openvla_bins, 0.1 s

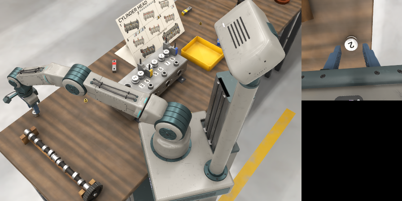R -567 37 1551, 0 61 79, -76 -52 40, 45. Base. Camera 1312, 0 -61 -80

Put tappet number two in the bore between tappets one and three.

128 132 133 128 128 128 105 128 128 128
